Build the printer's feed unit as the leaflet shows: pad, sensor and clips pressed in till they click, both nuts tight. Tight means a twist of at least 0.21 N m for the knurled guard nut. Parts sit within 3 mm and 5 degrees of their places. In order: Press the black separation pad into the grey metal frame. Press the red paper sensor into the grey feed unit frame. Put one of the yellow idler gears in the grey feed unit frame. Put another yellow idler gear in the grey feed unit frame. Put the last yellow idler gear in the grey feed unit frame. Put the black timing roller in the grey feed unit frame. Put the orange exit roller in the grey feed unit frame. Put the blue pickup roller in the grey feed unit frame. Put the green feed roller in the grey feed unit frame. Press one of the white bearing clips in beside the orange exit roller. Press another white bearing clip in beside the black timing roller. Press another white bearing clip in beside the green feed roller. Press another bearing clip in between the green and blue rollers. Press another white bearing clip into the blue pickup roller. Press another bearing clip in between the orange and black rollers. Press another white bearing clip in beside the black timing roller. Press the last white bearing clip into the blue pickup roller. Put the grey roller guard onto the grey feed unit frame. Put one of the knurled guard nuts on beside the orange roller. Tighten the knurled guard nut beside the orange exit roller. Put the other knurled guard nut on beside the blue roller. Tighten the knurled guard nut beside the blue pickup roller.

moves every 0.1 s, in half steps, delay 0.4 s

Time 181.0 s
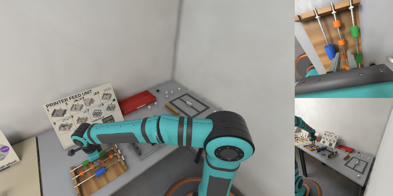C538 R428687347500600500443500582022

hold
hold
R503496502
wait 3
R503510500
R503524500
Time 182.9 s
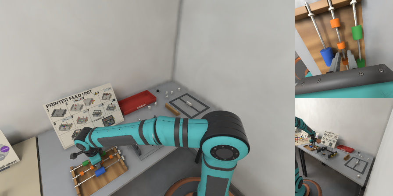C538 R428694347500600500443500582022

hold
R502482501
R505464503
R522446521
R543438543
R569440572
R588448590
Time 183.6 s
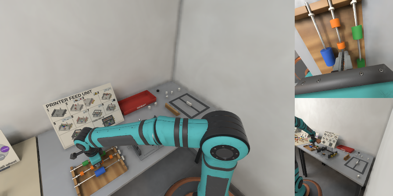C538 R428693347500600500443500582005

R599458602
R604464606
R604472609
R604476609
R604482609
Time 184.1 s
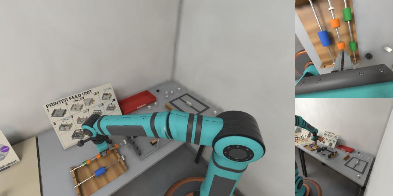C538 R439681359500600499443500582005

R607486608
R607494608
R605504607
R599518602
R587532592
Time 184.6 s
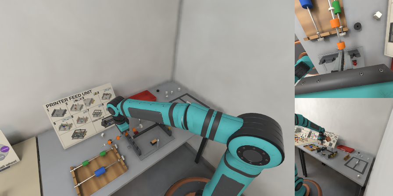C538 R463675384499600499443500582005

R562544564
R534548534
R513534512
hold
hold
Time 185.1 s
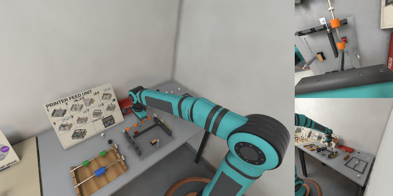C538 R484676406499600499443500582005

hold
hold
hold
R500498497
hold
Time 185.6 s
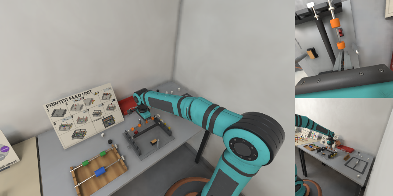C538 R490684412500600500443500582005

R500498497
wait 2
R501508498
R501520498
R501524498
R501522498
R501514498
R501508498
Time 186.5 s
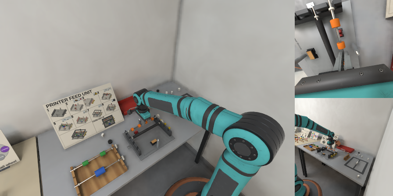C538 R490685412500600500443500582005

R501502498
R501500498
hold
hold
R501500498500500500511
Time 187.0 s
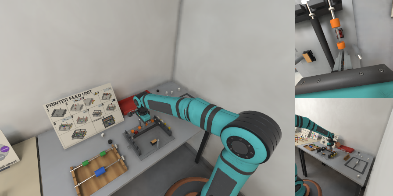C538 R490690412500600500443500582005

hold
hold
hold
hold
hold
R498476499
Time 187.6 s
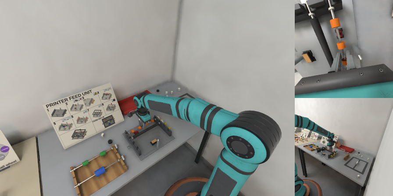C538 R490690412500600500443500582016

R496456495
R486444478
R472448453
R450460422
R433470401500500500506
R424484387
R420490384
R422496383
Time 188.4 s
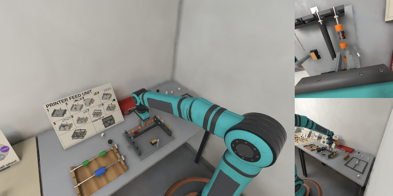C538 R488683410500600500443500582016

R422500383
R422504383
R422508383
R422512383
R422514385
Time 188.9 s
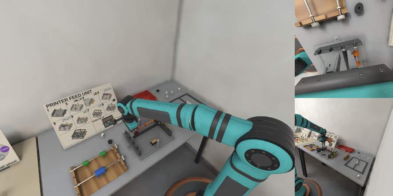C538 R470678384501600501444500583022

R427518392
R435524405
R456530431
R475532460
R490524483
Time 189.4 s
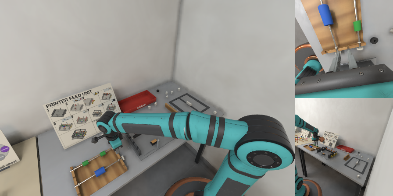C538 R452680357501600501444500583022

hold
hold
hold
hold
hold
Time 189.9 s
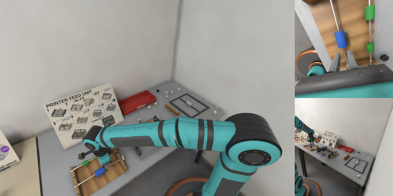C538 R442687343501600500443500582022

R503498502
hold
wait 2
R503510500
R503524500
R503532500
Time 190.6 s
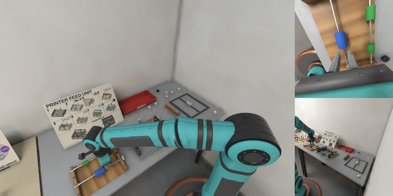C538 R442687343500600500443500582022

R503530500
R502520501
R502510501
hold
hold
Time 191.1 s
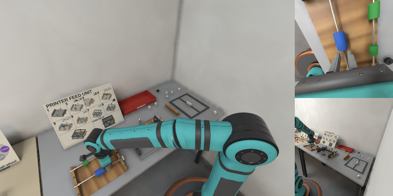C538 R442692343500600500443500582022

R501498498502500501478
hold
hold
hold
hold
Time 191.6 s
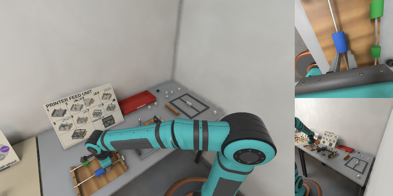C538 R442694343500600500443500582022

hold
R503482500
R508466503
R526446516
R551438532
R583438552
R606448565
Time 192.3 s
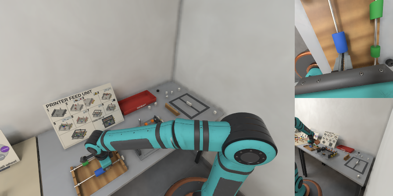C538 R442693343500600501443499582005

R619458575
R622464577
R624470578
R625476577501500498500
R626482578
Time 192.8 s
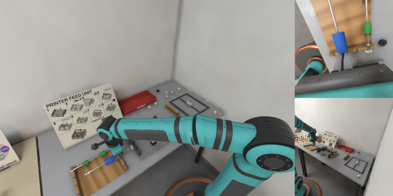C538 R458680353499600500443499582005

R626488578
R625496579
R625504579
R617518574
R605532563
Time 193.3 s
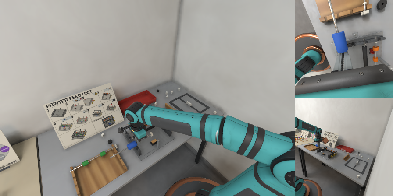C538 R486675371499600500443500582005

R573544545
R541546525
R516534509
hold
hold
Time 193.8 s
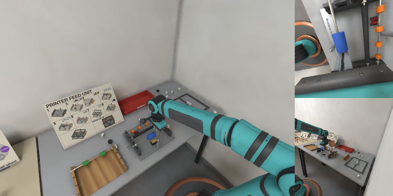C538 R513678388499600500443500582005

hold
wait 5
R500508500
R498520499
R500524497
R501520498
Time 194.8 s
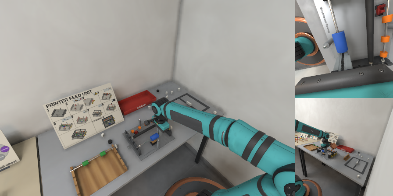C538 R516684390500600500443500582005

R501514498
R501510498
R501504498
hold
hold
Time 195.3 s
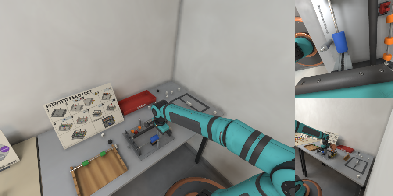C538 R516689390500600500443500582005

R501500498500500500511
hold
hold
hold
hold
hold
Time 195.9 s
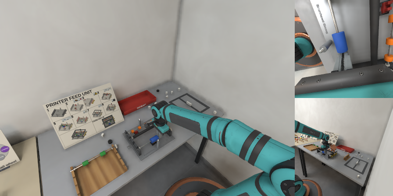C538 R516690390500600501443500582011

R501476498
R498454499
R483430493
R460424484500500500506
R422430471
R390448461
R370468454
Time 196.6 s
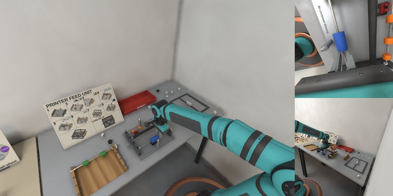C538 R516686390500600501443500582016

R364484450
R362496448
R361502447
R360508449
R361514447
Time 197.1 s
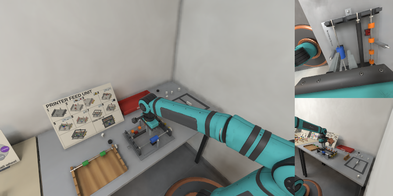C538 R497673384501600501443499582022

R362518448
R362522448
R363526451
R364530452
R373534454
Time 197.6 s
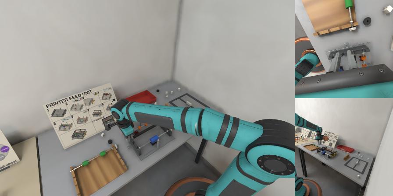C538 R465673372501600501443500582022

R387538459
R419540469498500503500
R451540482
R480526493
R494512498
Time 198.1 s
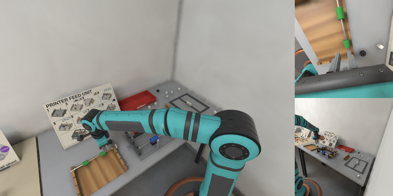C538 R433679361501600501443500582022

hold
hold
R503498500
hold
hold
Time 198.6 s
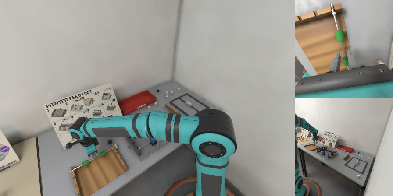C538 R421687357500600500443500582022

hold
hold
R504496501
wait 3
R502512501
R503524500
R503534500
R501530498
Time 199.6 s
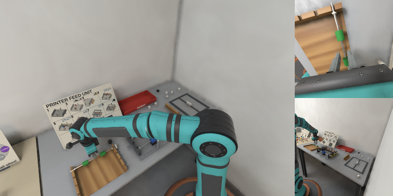C538 R422687357500600500443500582022

R503520500
R502508501
R502500501
hold
R503498500500500500478
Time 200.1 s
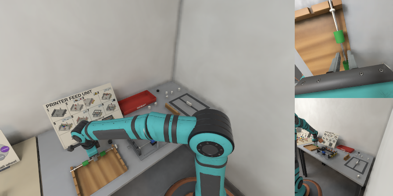C538 R422693356500600500443500582022

hold
hold
hold
hold
hold
R503482500
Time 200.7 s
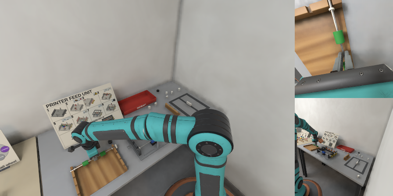C538 R422694357500600500443500582005

R506464502
R528446513
R556438525
R590440542
R615446552
R630458559
R633464561
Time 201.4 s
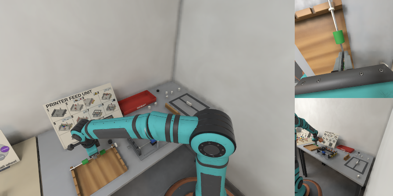C538 R423689357500600500443500582005

R635472562
R637476563
R637482563
R637486563
R637496563
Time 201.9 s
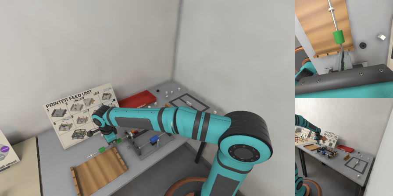C538 R448678369499600499443500582005

R638504562
R629518557
R613532551
R579544537
R547546521
